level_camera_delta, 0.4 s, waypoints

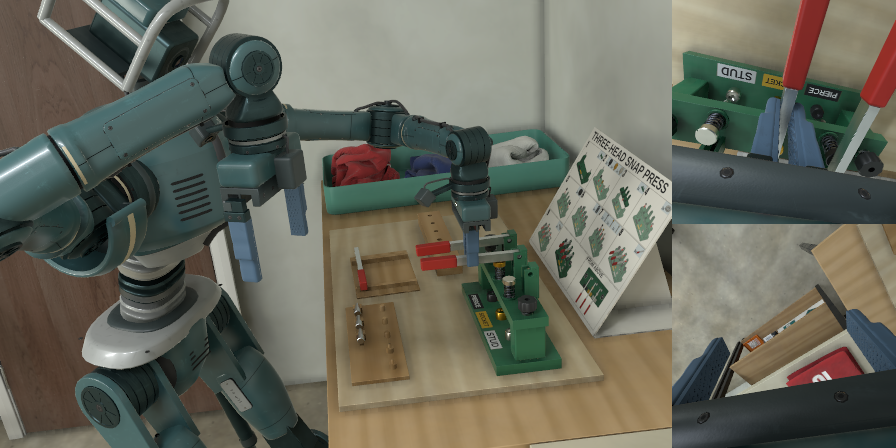R -109 325 727, 0 100 0, 38 0 92, 110. L 176 570 1132, -2 100 0, -3 0 100, 10. Base. Camera 735, -5 39 92, 99 12 0

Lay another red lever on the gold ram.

R500500500 L502501500500500498490 B500500500
